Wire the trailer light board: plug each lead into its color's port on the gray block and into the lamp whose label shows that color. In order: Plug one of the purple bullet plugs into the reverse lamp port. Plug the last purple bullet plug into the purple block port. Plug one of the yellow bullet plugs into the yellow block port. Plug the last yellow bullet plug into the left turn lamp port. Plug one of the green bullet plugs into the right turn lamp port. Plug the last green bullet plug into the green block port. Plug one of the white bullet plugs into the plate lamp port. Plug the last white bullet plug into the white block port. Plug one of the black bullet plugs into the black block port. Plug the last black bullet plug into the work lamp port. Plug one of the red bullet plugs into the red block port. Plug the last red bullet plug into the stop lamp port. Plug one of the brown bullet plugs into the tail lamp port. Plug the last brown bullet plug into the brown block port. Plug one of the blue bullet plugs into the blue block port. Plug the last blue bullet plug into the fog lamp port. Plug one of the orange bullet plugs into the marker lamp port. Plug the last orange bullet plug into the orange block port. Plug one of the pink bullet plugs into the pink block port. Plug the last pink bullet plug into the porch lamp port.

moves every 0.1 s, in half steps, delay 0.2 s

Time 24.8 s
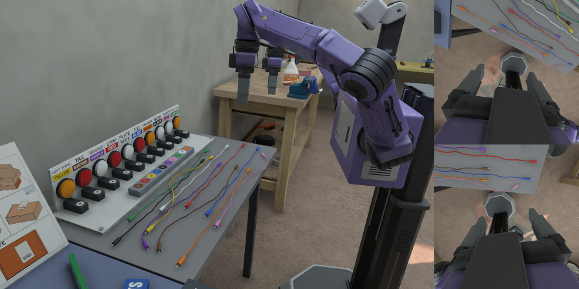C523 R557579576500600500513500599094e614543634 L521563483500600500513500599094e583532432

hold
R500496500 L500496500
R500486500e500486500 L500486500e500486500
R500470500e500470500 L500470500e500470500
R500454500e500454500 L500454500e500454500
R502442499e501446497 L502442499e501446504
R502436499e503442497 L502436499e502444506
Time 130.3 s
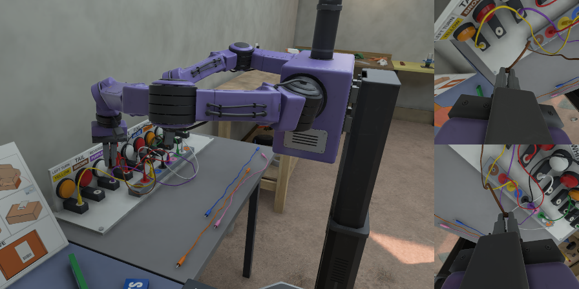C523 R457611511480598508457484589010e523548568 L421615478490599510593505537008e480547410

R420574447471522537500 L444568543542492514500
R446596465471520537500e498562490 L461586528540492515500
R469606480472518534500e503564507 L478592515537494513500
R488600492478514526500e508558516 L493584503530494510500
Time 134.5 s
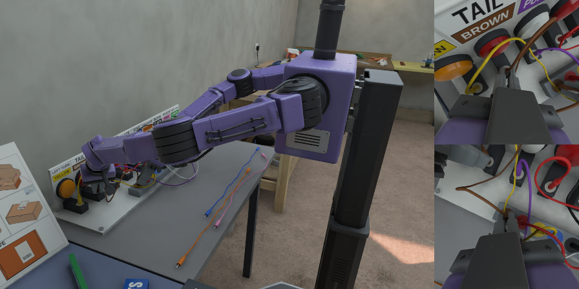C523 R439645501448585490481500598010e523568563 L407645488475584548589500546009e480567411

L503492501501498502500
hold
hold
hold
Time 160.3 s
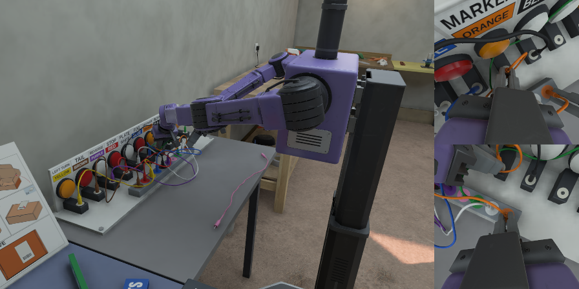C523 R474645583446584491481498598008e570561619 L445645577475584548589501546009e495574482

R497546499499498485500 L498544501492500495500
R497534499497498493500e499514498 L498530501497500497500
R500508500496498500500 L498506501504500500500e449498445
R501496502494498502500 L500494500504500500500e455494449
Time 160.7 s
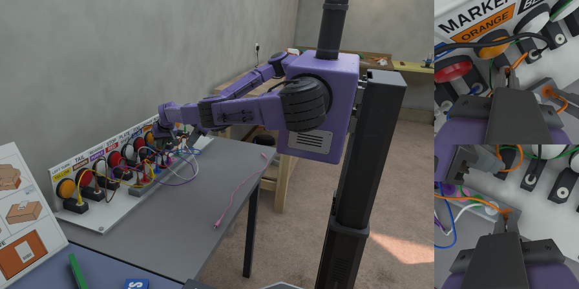C523 R474645583448585492481498598008e569560619 L445645577475585546589501546009e496574484

R501494502 L500492500504500500500
R500494500 L499492498
hold
hold
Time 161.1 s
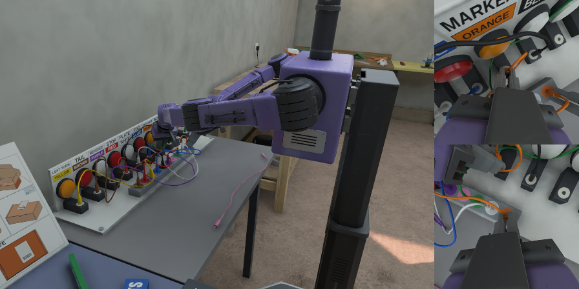C523 R474645583447584489480501598008e572561620 L445645577476585548589500545009e490574477

hold
R500494500501500502510 L500492500501500502510
L500492500501500502509
hold
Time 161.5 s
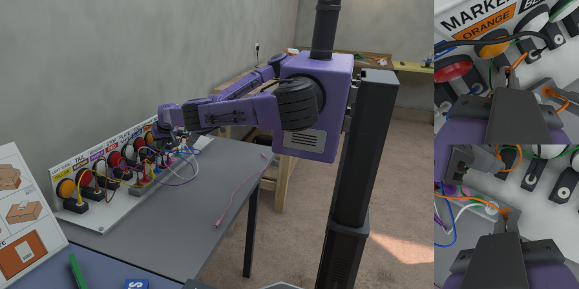C523 R474645584447584489480500598019e572561620 L445645577476584548589500545018e490574477

L501502497
hold
R502498499 L501496497
R508490499 L504484494
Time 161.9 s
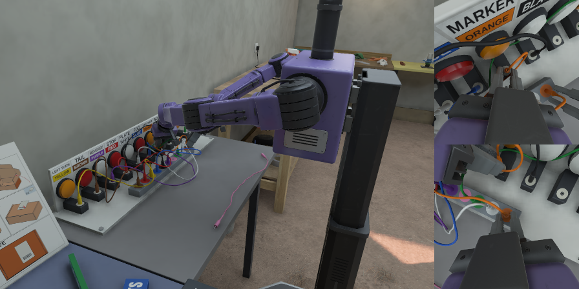C523 R474644584447584489480500598018e572561620 L445644577475584548589500545018e490573477

R518480502504498499500 L508462486498502501500
R527470503507494495500 L510444477494504500500
R538462505516486492500 L517420466485506499500
R549456505523480487500 L524406452476510499500e465438464
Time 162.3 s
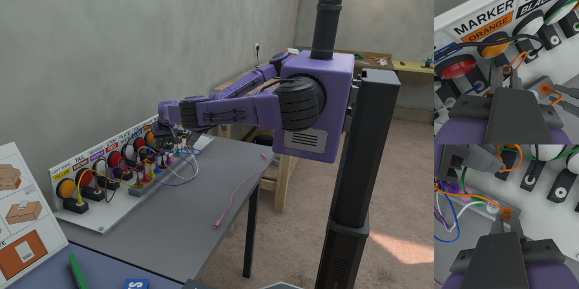C523 R476641584448585490479499598018e574559621 L446639575475585547589501545018e487570473

R557456504530474482500 L535396440467512498500e470430462
R562458504533472481500 L541394428463514497500e475428458
R563466502534470478500 L547400417463516497500
R563474502535470480500 L551410410463516497500
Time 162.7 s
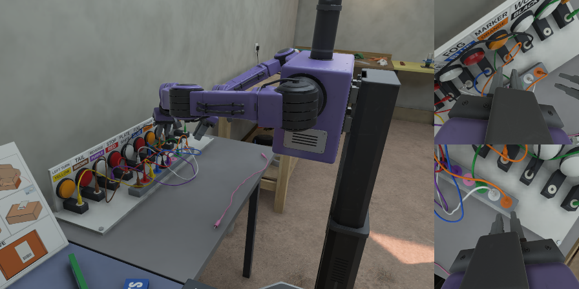C523 R485634585456590497465487593018e579554622 L451622566478591535592507539018e481558466

R559482499534470478500 L558424400463516497500
R559488499535470480500 L562436395461516498500e489434455
R559494497534470478500 L566450389460516496500e492442452
R558498495535472480500 L568460386460516496500e495448453
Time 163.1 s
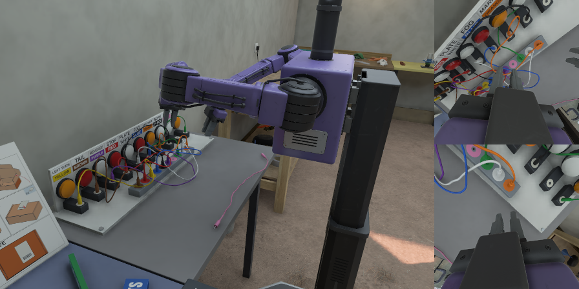C523 R495630585466594508448474581018e581551622 L460608550481597517595514528018e478546458

R555504494535472480500 L569474385460514496500e498452456
R554506494535472480500 L571486385461514498500e501452459
R555510492533470479500 L573500384461516498500e503458463
R555514492533470479500 L573508384461516498500e505460468
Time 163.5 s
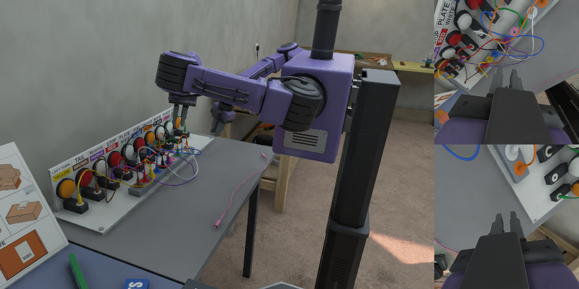C523 R505630584474594523432466565018e579549622 L471603531483598497597517516018e477537450

R557518491533470481500 L571518385460516496500e504468473
R557520493535470480500 L570526387460514496500e504476481
R559524492535472480500 L569536390460514496500e503486490
R561526491535472480500 L570544392461514498500
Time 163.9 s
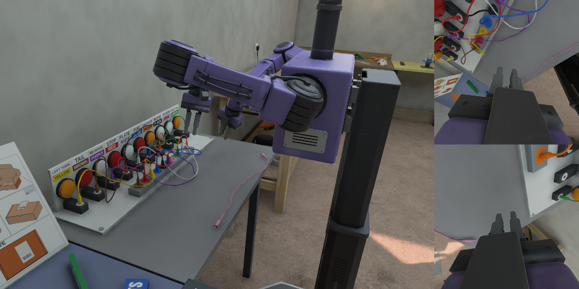C523 R514633583480591537418464544018e575549621 L483605512483596478598519503018e478532444

R563530491535472480500 L567552395463514497500
R563530491533470481500e448518482 L566558398463516497500e501506519
R567534489533470481500e444524477 L563568403463516497500e499518530
R569538490533470481500e438532472 L561574408461516498500e498532544
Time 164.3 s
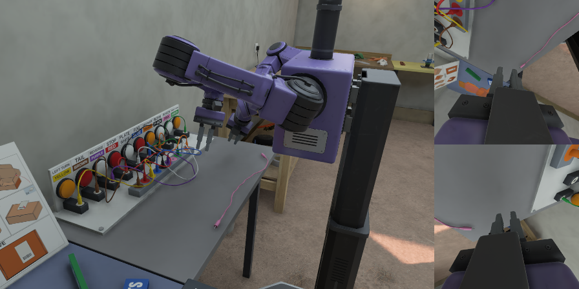C523 R525638581482584552408467522018e567550618 L495613494481589459598517491018e478531445

R574542493535472480500e434540468 L555584415463514497500
R577542494535472480500 L550588423463514497500
R582538496534472478500 L541590435463514497500
R587532497533472479500 L536588448463514497500e513572579
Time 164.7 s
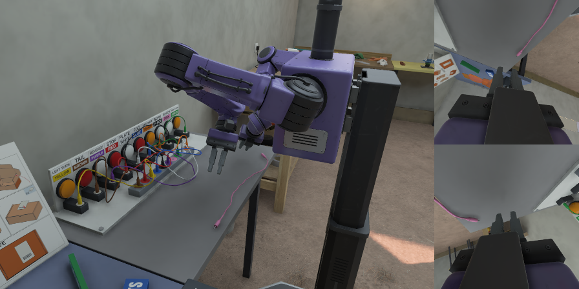C523 R537644580481574565403475500018e556557613 L504627479477578442597512479018e478537453

R587524498533470479500 L527580464463516499500e519576578
R584516500533470481500e410540412 L518574476465516498500e524578572
R574508502530474482500e403526394 L512562487470514499500
R562502504527478485500e407520381 L505550492473512497500
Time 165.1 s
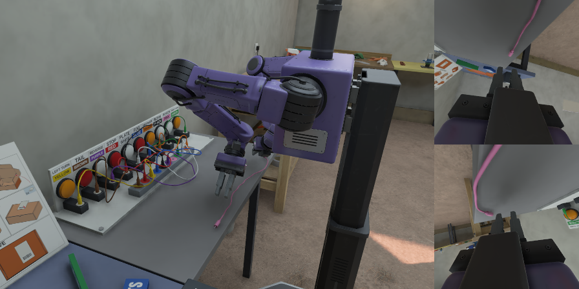C523 R552649580477563574403489479018e544565603 L509641472472564429595506468018e481550466

R546498504520486490500e435518403 L502536495482508498500
R533498502512492493500e458512430 L501524497
R518498502 L500512500496502500500
L501506502
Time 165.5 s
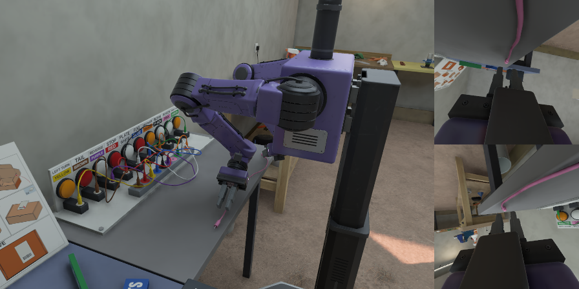C523 R561649580472555579405499467018e531568586 L510648471469555422593500463018e485558473

hold
hold
hold
hold
hold
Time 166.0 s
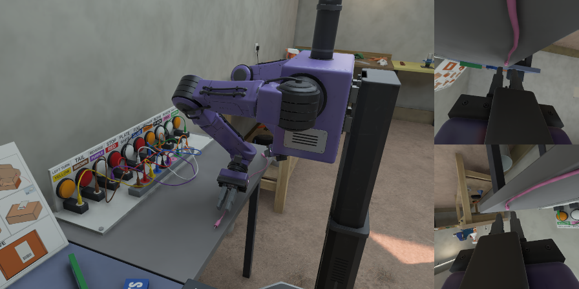C523 R562649580473554579405500468018e530568584 L510649471469554422593500462018e485559474

R502500499
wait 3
R493502516 L493502481
R485506534500502500500 L484504465
R480514548 L479514452
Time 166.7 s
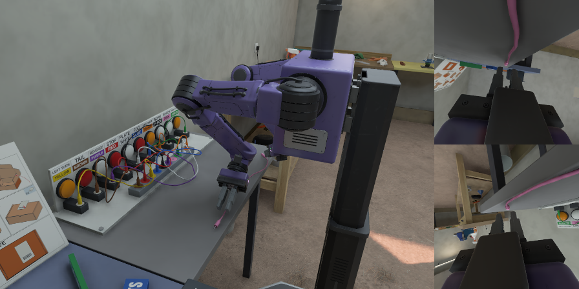C523 R562649580473554579405500468018e531568584 L510649471469554422593500462018e485559473

R480524548 L478524453e480514460
R486526535500502500500 L486528463e486520469
R491524521 L491524476e492520479
L496516489
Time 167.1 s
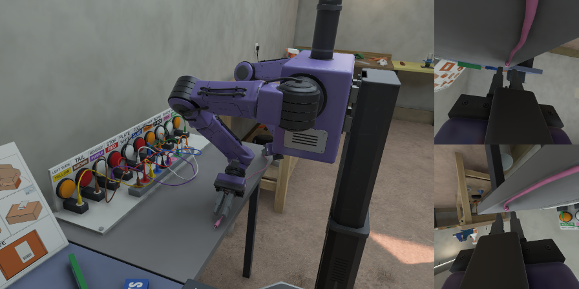C523 R559652587474554580405500469018e536566593 L507652464469554422593500463018e482560468

R500508504
R501502502 L500502500
R500500500500500500482 L502500499500500500482
R500500500
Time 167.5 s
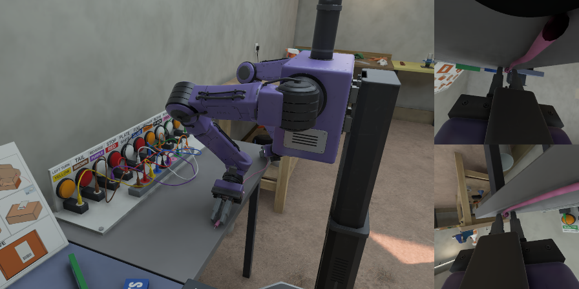C523 R558655589474554580405500469018e537566595 L506655461469554422593500462018e482562467

hold
L500500500
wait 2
R494496500498500501500 L499492503502500499500
R484492502494504502500e514482518 L500484506504498500500
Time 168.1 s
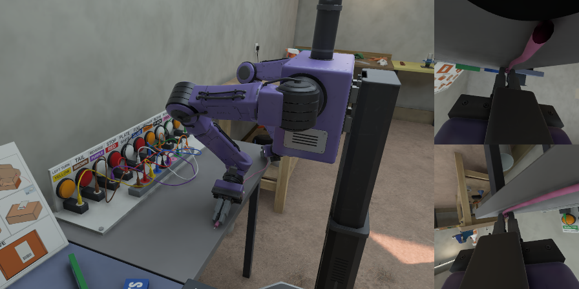C523 R558654589474554580405500469010e537566594 L506655461469554422593500462010e482562467

R467480504488510507500e524452540 L501466513513494501500
R450470509481516512500e538428554 L498450522520490503500
R430456512473522515500e555400565 L492432535529486504500e487454477
R414446516470524516500e573386568 L485420551533484502500e482418447
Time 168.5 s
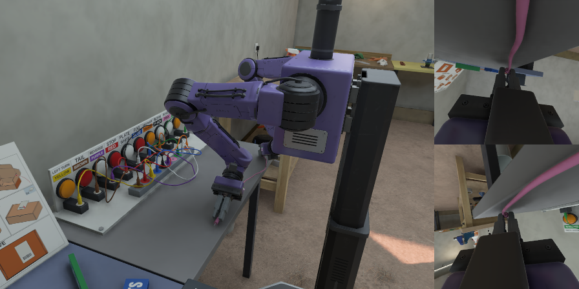C523 R553652590476558578404496474010e540560600 L506650463470559425594502465010e480557464

R403438516466526517500e592386565 L478416564536482503500e485418446
R402436518465526520500e601400557 L470416574537482503500e492422447
R405438520465528520500e604420548 L467424581536482503500e495438453
R409440520465528520500e601442540 L463428587536484503500e499450458
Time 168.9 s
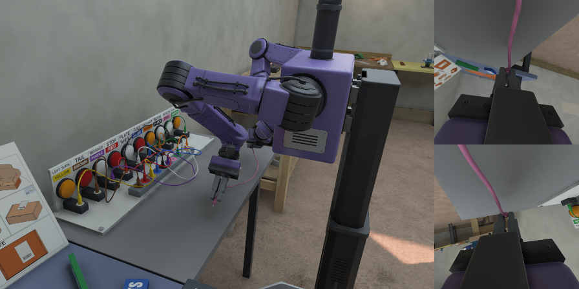C523 R538642593482570569402483491010e554541611 L503636473476573436596510476010e478544456

R412442521465528520500e593460530 L460434591537482503500
R412446521465526520500e580476523 L456440592538482505500
R414450520465526520500e567486519 L452446593538482505500
R414454520464528518500e550494513 L452450593538484505500
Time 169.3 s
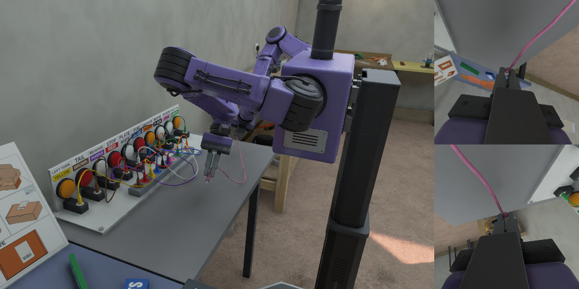C523 R523633596483581556405472512010e570533617 L496625488480585450598516489010e477536449

R416456522464528518500e538500509 L451454594538484505500
R417458523464528518500e528502506 L449458595537484503500
R419462523465528520500e519504505 L449462595537482503500
R419464523467528519500e510506505 L447466596537482503500
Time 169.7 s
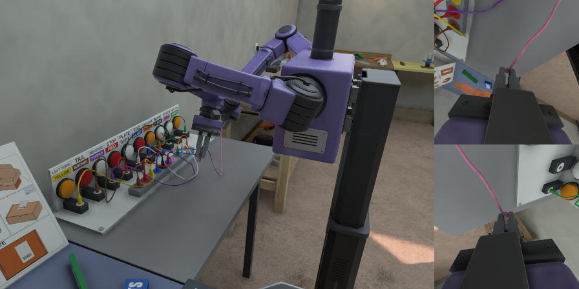C523 R509625600482590541412467534010e577532619 L488617504482593468598520502010e477535446

R419468523467528519500 L447470596538484505500
R419472523464528518500 L445474596538484505500
R419476523464528518500 L445478596538484505500
R419478523465528520500 L446482598538482505500e498526516
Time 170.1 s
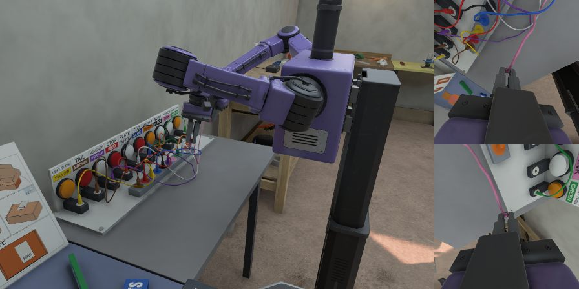C523 R495619604478594526423467554010e577533619 L479611520483598487597519517010e477537447

R419482523467526519500 L446488598538482505500e497532520
R417488523465528520500 L444496599538482505500e498538522
R418496525465528520500 L445508596538484505500e499540526
R418506525465528520500 L446522594538484505500e500544523
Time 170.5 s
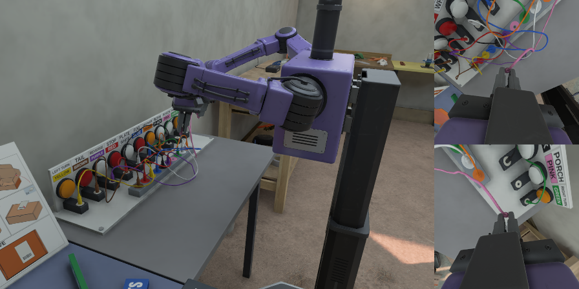C523 R481616608471595510436473572010e574534618 L469608537481598506594516531010e477541451

R419520523465528520500 L451542585538484505500e500554523
R422536521467528519500 L458564574540482504500
R438558517467528519500 L474588551540482504500
R454574515467528519500 L490600530538484505500e497568480
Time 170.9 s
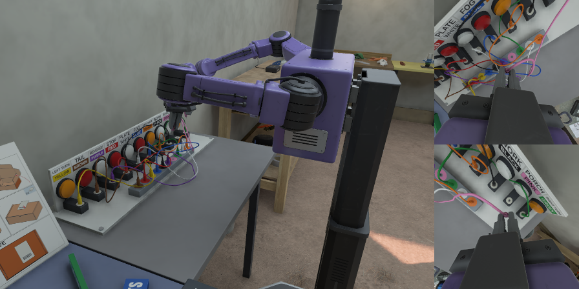C523 R467619612461592496452484586010e567540617 L461614552477594525590510543010e477549455

R474580510468524517500 L505600509534486504500e496568474
R488578507473520515500 L515592499529488504500
R497566503482514509500 L519578493520492503500
R503554501491508505500 L516562492511496502500
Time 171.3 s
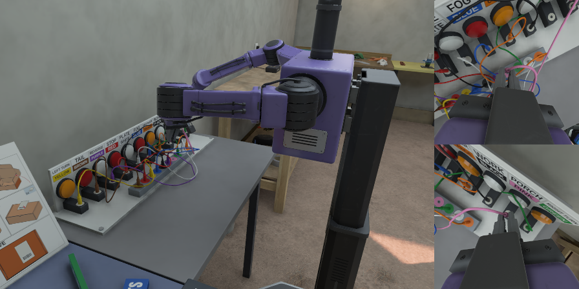C523 R460631614451586486466497594010e564550617 L459630555472587541585503552010e476560452

R502538499496504501500 L510542494
R502526499 L507528497
hold
hold
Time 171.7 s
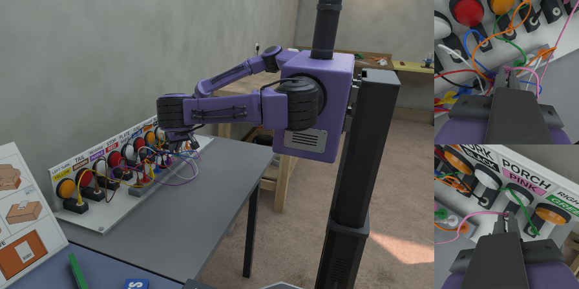C523 R460639614449584484470500595010e563554617 L461638555470584545584501554010e477564450

hold
hold
hold
R499506498 L501508497
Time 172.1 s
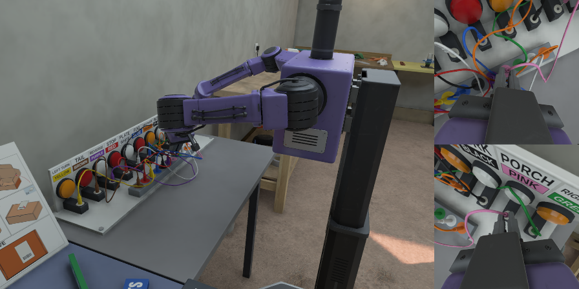C523 R460639614449584484470500595010e563554617 L462639555470584545584501554010e477565450

R499512498 L502514499
R499516498 L502518499
R499514498 L500514500
R500514500 L499514498
R500514500 L499514498
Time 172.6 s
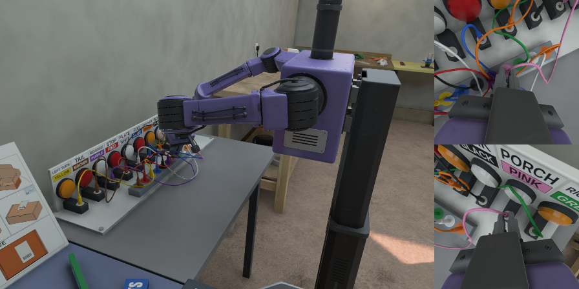C523 R460641614449584484470500595010e562555616 L462642555470584545584501554010e477566451

hold
L500510500
R500508500 L500508500499500498500
hold
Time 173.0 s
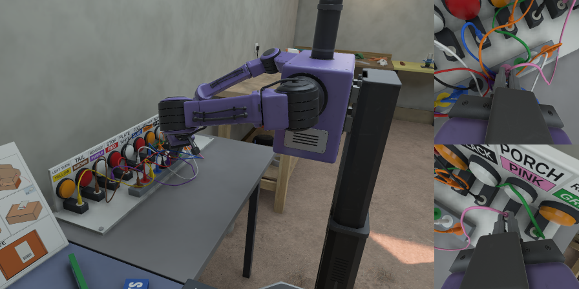C523 R460642614448584484470499595010e562556616 L462643554470584546584501554010e477566451

hold
R500524500e495516498 L500524500497500497500e504516505
R499540498500500496500e486524492 L500540500494500496500
R499550498502500493500e483528489 L498550501
R499550498501500491500 L500552500493500494500
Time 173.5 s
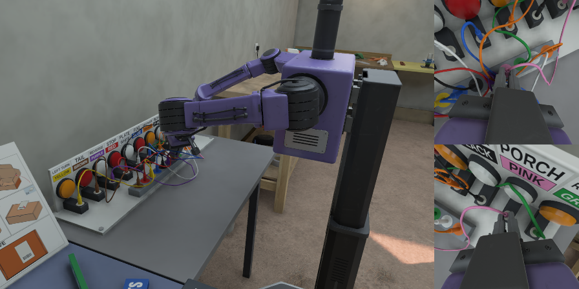C523 R460644614448584484470499595010e562557616 L462644554470584546584501554010e478568451

R499554498500500489500 L498554501491500493500
R497552499499498485500 L499550503487500490500
R497546499501498485500 L499546503487502488500
R497546499502498482500 L499546503485502489500
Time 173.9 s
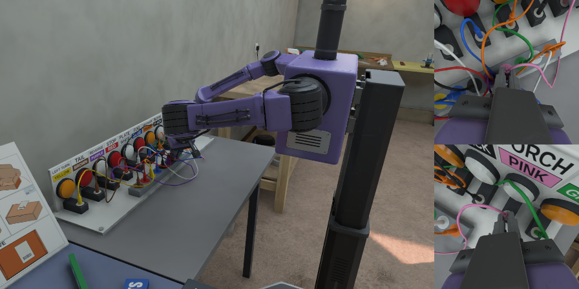C523 R460645614447584486471498596010e560559615 L462645554469584546584501555010e478569453

R497546499501498485500 L499548503487502490500
R497542499500498489500 L499542503491500493500
R499520498497498497500 L498522501499500496500
R499498498494498502500 L500500500502500499500
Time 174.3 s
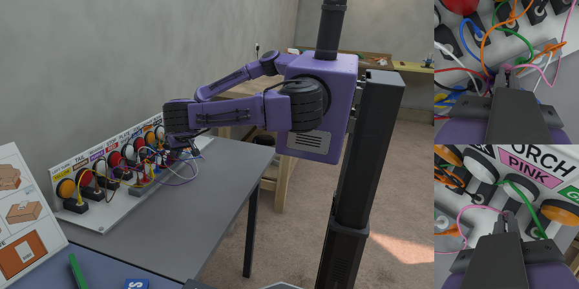C523 R460645614450585486471498596010e559559615 L462645554470585544584501554010e478569453

R499492498494498502500 L500494500502502499500
hold
hold
L500492500503500501500
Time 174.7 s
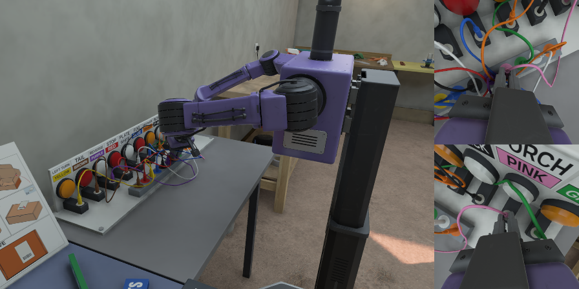C523 R460645614449585484470501596010e562558616 L462645554471585545584500554010e477567451

hold
R501492497
hold
R501492497499500503510 L500494500503500501510
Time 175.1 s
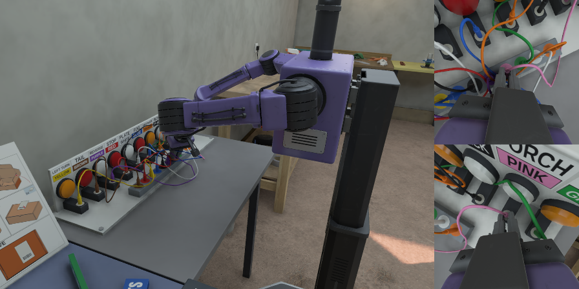C523 R460645614449585484470500596010e562557616 L462645554471585544584500554010e478567452

R501492497499500503508 L500494500503500501508
R504496499501500502500
hold
R503498501 L500498496
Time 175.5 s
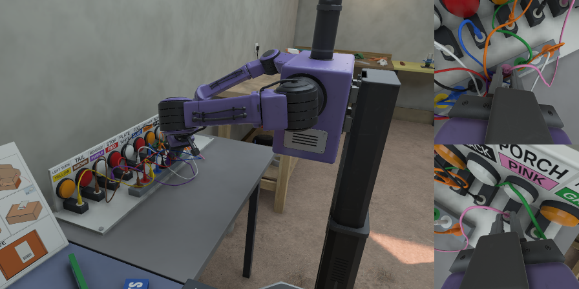C523 R460643614448584484471500596018e562557616 L462644554471584545584500554018e477567452

R508488503 L503488492e498498488
R517468506 L511466483e493488477
R531444507 L517442472e489470466
R543418511 L524418463e486458454
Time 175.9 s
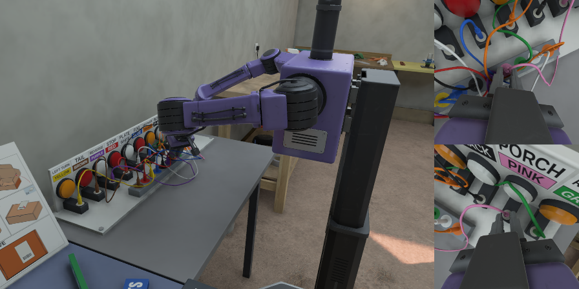C523 R461642615448584484471500596018e564556617 L462642554471584545584500554018e477566450

R553400514 L529400452
R558390516 L534392448
R558388516e588470517 L534388448
R553404514 L530404454
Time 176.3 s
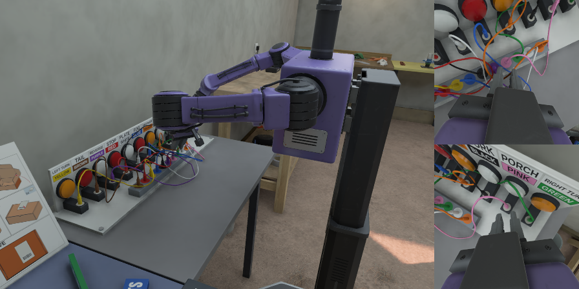C523 R469627617448584484471500596018e575548621 L467627547471584546584500554018e475558441

R540426510 L523426465
R524454508 L514454480e501476474
R510478505 L505478492
hold
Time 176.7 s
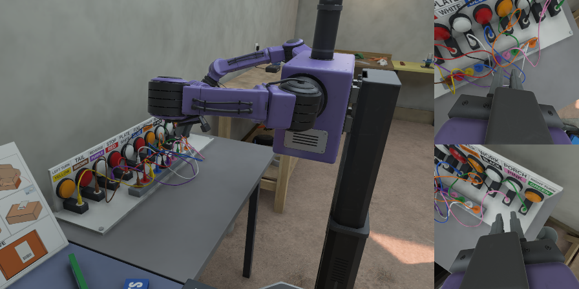C523 R477612619448584485471500596018e586545623 L471613540470584546584500554018e475549434

hold
hold
L502500499
hold
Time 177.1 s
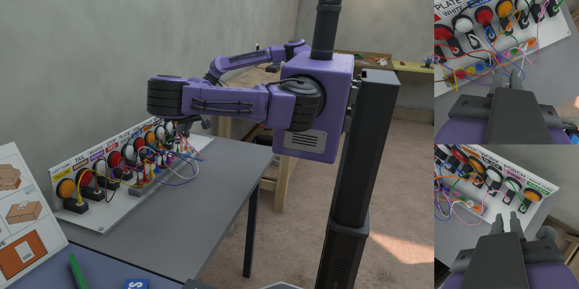C523 R477612619448584484471500596018e587545623 L471612540471584545584500554018e475549433

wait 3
L501500497
hold
hold
L500500500
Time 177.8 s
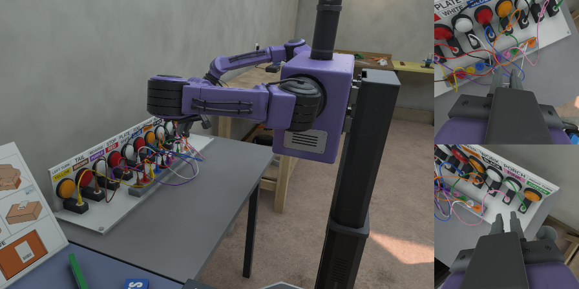C523 R477612619448584484471500596018e587545623 L471612540471584545584500554018e475549433

hold
hold
hold
hold
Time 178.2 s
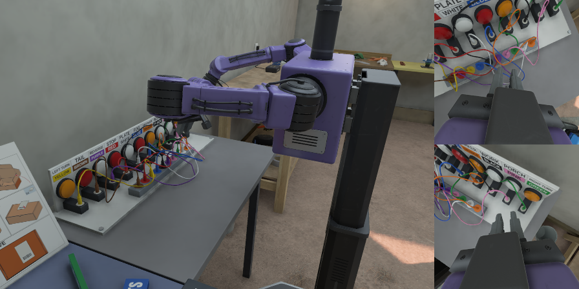C523 R477612619448584484471500596018e587545623 L471612539471584545584500554018e475549433

hold
hold
hold
hold
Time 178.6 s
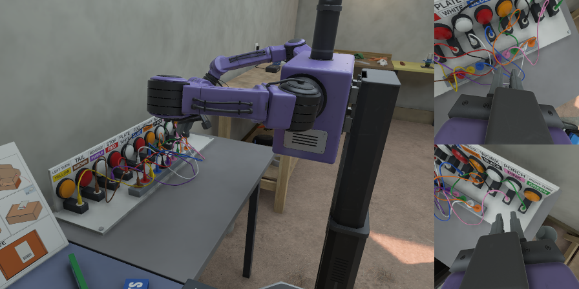C523 R477612619448584484471500596018e587545623 L471612539471584545584500554018e475549433

done
